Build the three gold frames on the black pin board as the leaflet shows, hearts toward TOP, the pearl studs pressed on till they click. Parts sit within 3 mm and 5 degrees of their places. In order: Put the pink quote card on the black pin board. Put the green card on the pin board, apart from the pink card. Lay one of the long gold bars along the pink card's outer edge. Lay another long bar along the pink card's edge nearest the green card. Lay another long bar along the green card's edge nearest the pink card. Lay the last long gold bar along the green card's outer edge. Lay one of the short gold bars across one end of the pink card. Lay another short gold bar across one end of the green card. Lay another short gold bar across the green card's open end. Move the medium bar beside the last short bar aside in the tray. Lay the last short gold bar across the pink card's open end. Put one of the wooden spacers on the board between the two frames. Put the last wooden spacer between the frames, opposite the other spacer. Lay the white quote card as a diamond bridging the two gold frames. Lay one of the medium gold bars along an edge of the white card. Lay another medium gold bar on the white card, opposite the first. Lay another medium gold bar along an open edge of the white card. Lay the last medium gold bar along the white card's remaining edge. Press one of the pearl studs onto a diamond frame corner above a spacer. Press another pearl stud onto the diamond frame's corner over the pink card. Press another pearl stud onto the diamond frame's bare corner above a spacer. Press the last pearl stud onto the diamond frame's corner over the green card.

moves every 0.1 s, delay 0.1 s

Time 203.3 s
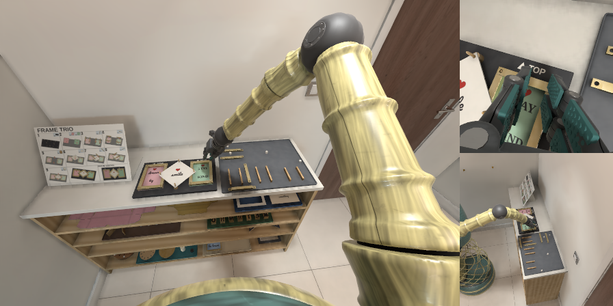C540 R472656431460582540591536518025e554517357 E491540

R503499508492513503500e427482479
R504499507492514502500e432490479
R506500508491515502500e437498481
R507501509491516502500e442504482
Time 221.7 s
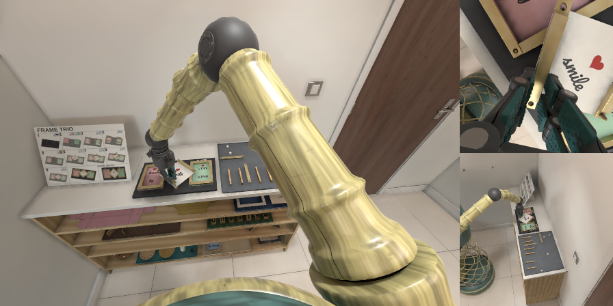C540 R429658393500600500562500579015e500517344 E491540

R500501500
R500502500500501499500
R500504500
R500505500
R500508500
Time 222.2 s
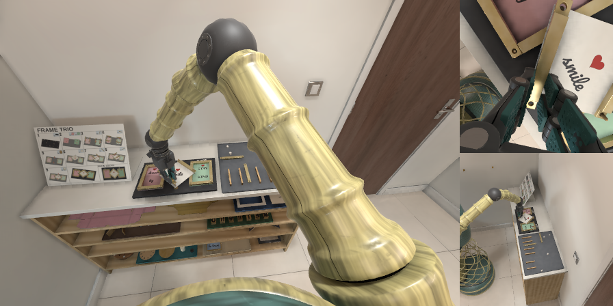C540 R429659394501600500562500578015e499518344 E491540

R501510500
R500510499e503508506
R500509499e505508507
Re503505504
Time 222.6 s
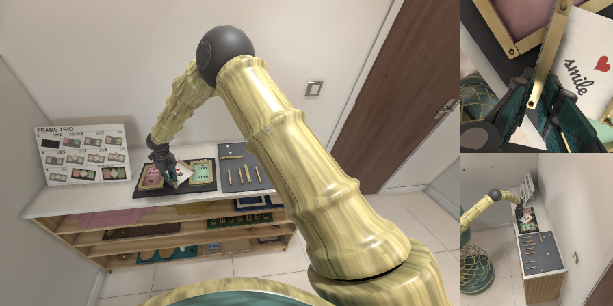C540 R429663394501600500562499578015e499521345 E491540

R500501500
hold
hold
hold
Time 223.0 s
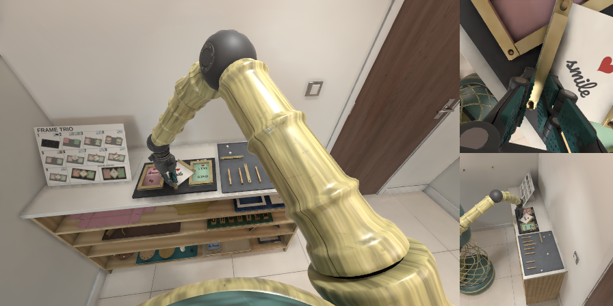C540 R429664393501600500562500578015e500522346 E491540

R500500500500500500510
R500500500500500500507
hold
hold
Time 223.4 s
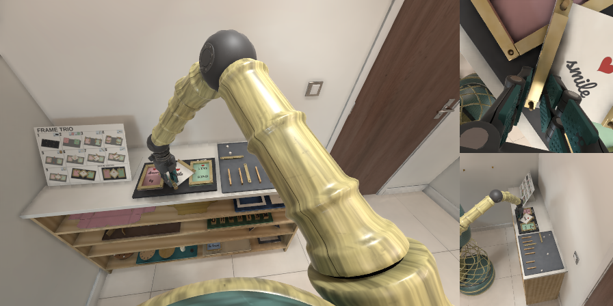C540 R429664393501600500562500578022e500522346 E491540

R500496500
R500491500
R501483500
R502475500
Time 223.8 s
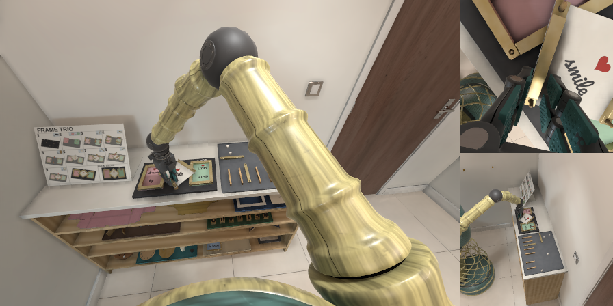C540 R429662394501600500562500578022e500521346 E491540

R508474501500502500503
R518481503500504500500
R530491505500507500500
R541498508500510500500
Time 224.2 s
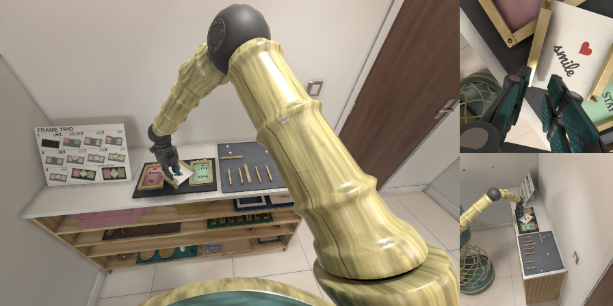C540 R435653395501600500566499575025e505513344 E491540

R548501508500511500500e528488504
R551502509500511500500
R553502509500512500500
R553503509500513500500
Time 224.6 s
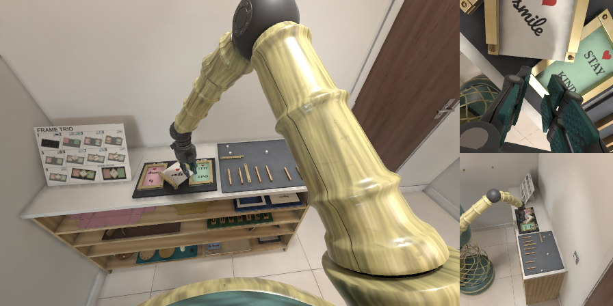C540 R453653398500600500576499565025e516507345 E491540

R552503509500512499500
R552502510500512499500
R552502509500512500500
R552502509499512500500e530495504
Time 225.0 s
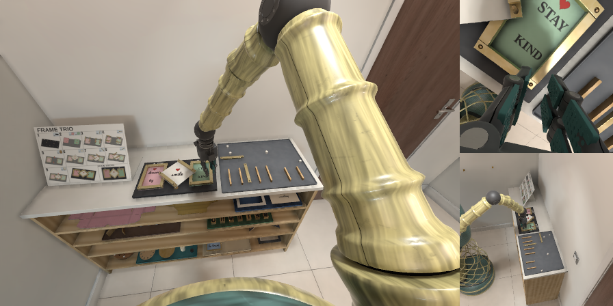C540 R479654402500600500588500547025e528503346 E491540

R552502509500512499500e530497504
R553503509500512499500e528497502
R552503509500512499500e526497501
R551502510500512500500
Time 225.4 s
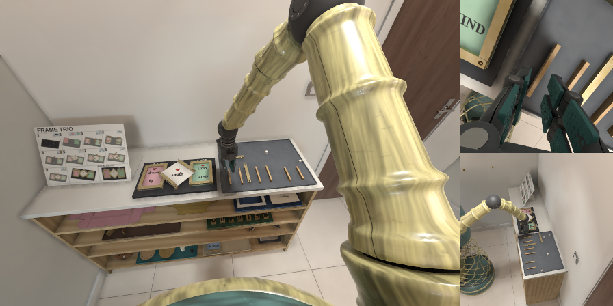C540 R503656406500600500595500530025e541501347 E491540

R548503508500511500500
R544506507500510499500
R533510506500508499500
R518515503500505499500
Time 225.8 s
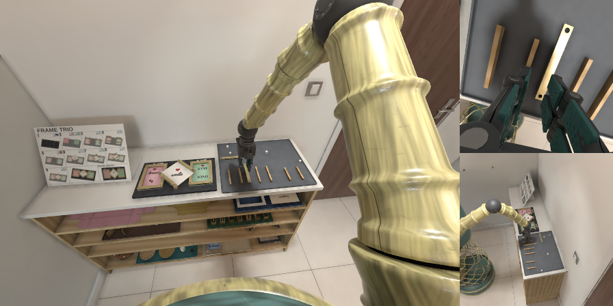C540 R523658409500600500599500514025e552501348 E491540

R508518501
R502516501
R500511500
hold
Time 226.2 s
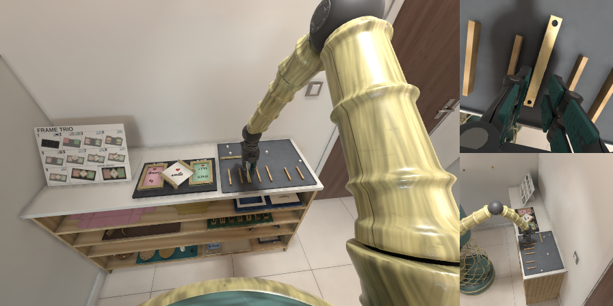C540 R526665410501600499599499512025e554506351 E491540

hold
R500500499
hold
R499502501
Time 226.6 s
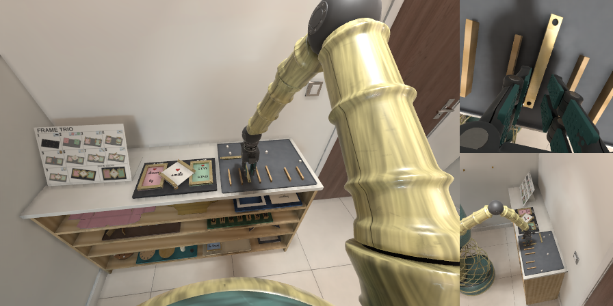C540 R526666410501600500599499512025e553507351 E491540

R498506501
R499511501
R501513501500500501500
R501513500
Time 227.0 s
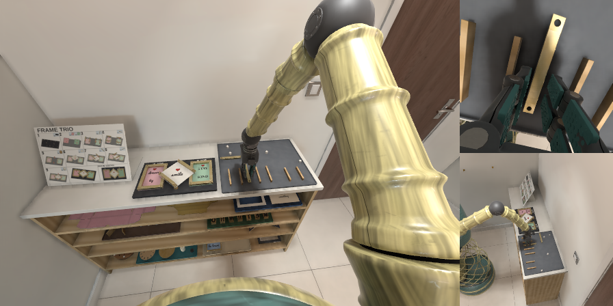C540 R526669410501600499599499512025e552509353 E491540

R500511500
R499507500
hold
R500500499
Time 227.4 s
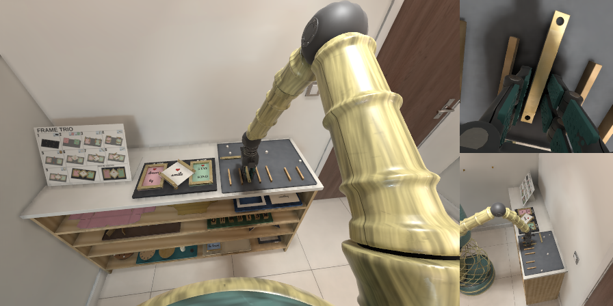C540 R526673410500600499599500512025e552512355 E491540

R500500499500500500475
hold
hold
R500499500
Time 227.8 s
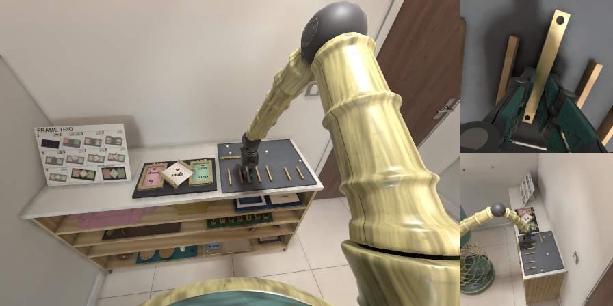C540 R526674410500600499599500512015e552512355 E491540

R500498500
R500493500
R500486500
R500473499
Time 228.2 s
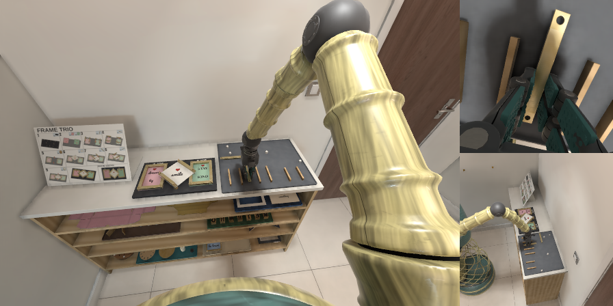C540 R526671410500600499599500512015e552511354 E491540

R498464499
R491464500500502500500e502478485
R483471501500504499500e494483488
R471483502500506499500e479491493
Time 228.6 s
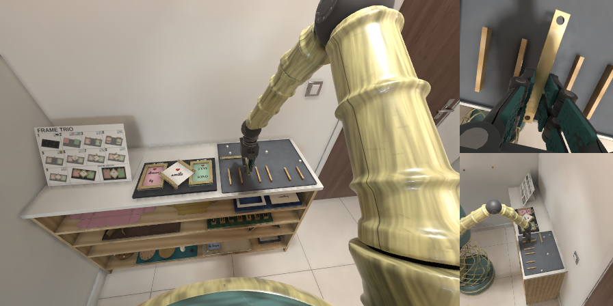C540 R524657410500600500600500509015e554502349 E491540

R460492502500508500500
R452497503500509500500
R447499503501510500500
R445500502501511500500
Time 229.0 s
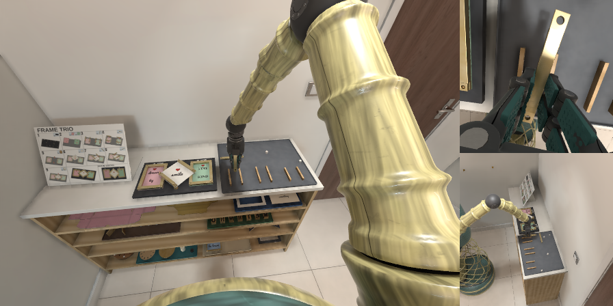C540 R506654412501600500600499497015e541500346 E491540

R445500503501511500500
R445500504501511500500
R446500503501511500500
R445500502501511501500e462512494
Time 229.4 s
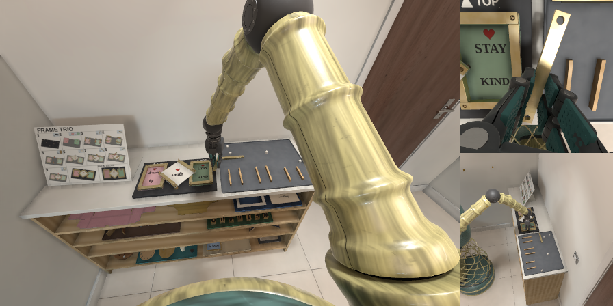C540 R482654413502600501598498480015e521504344 E491540

R445500502501511501500e464514494
R446500503501511500500e469516496
R446500503501511500500e480518502
R446500503501511500500e488521507
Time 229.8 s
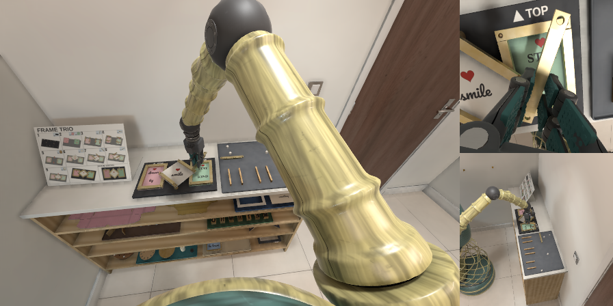C540 R461653414502600502594498466015e504510342 E491540

R447499503501511501500e490524510
R447500503501511501500e492527511
R447500503501511500500e491530511
R450501502501510500500e491532511
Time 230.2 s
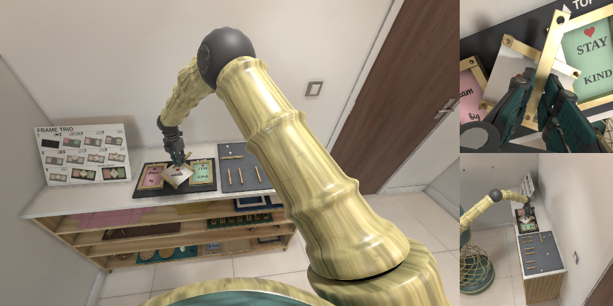C540 R434653416503600502586498448015e499521346 E491540

R456502502501509501500e494532511
R470507502501506501500e496529510
R484513501500503501500e496522506
R493515500500502501500e501518507
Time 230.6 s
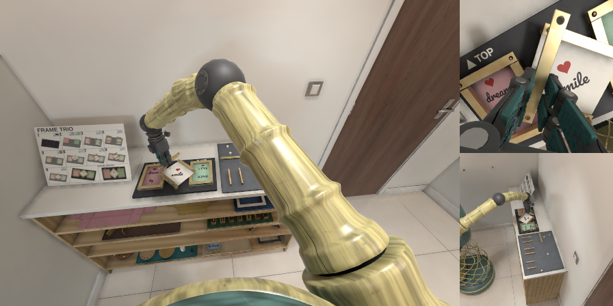C540 R418656417504600502579498439015e496535350 E491540

R498514500e506514508
R500508500e505509506
R500502500
hold
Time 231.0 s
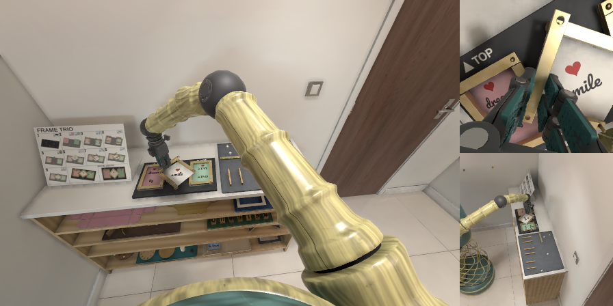C540 R417660417503600503578499437015e496542352 E491540

hold
R500502499
R501504500
R500505500
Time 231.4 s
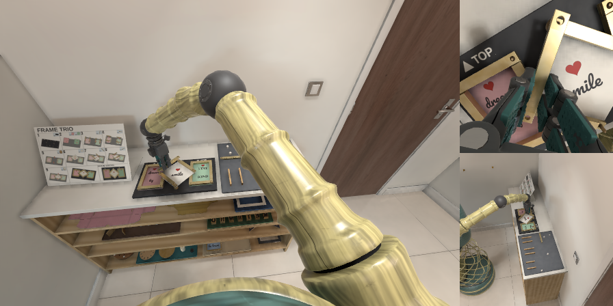C540 R417661417503600503578499438015e496542353 E491540

R500506500
R500507499
R500506500
R500503499
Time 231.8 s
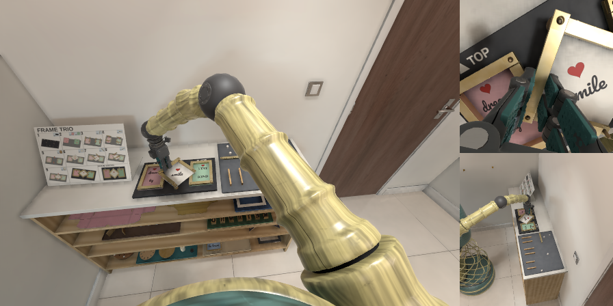C540 R417664417503600503578499438015e496543353 E491540

R499501498
R499501499499500501500
R500502500
R501503500498500502500
